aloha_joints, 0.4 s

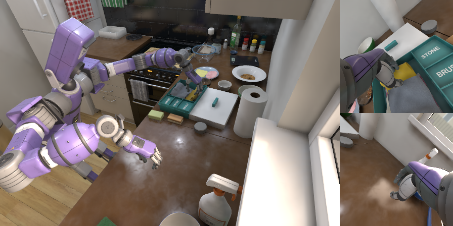R joints 141 56 -96 106 73 -68 49, 588 -210 133, 9 1 -100, 99 9 9, 28, tips 15 25 124, 21 69 125, 4 69 125, -13 69 121. L joints 114 54 -66 70 79 -76 1, 633 366 70, -12 3 -99, -97 21 12, 33, tips 15 -22 125, 21 -70 126, 4 -71 126, -12 -72 122. Torso joints 370. Base. Camera 812 -594 754, -25 71 -66, 96 29 -5
[1.996, 0.950, -1.152, 1.214, 1.380, -1.330, 0.013, 0.35, 0.015, -0.022, 0.125, 0.021, -0.070, 0.126, 0.004, -0.071, 0.126, -0.012, -0.072, 0.122, 2.454, 0.985, -1.678, 1.855, 1.266, -1.180, 0.861, 0.29, 0.015, 0.025, 0.124, 0.021, 0.069, 0.125, 0.004, 0.069, 0.125, -0.013, 0.069, 0.121, 0.370, 0.000, 0.000, 0.000]

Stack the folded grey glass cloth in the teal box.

[1.990, 0.971, -1.126, 1.272, 1.369, -1.283, 0.046, 0.35, 0.015, -0.022, 0.125, 0.021, -0.070, 0.126, 0.004, -0.072, 0.125, -0.012, -0.071, 0.122, 2.453, 0.985, -1.678, 1.855, 1.266, -1.180, 0.862, 0.30, 0.015, 0.025, 0.124, 0.021, 0.069, 0.125, 0.004, 0.069, 0.125, -0.013, 0.069, 0.121, 0.370, 0.000, 0.000, 0.000]
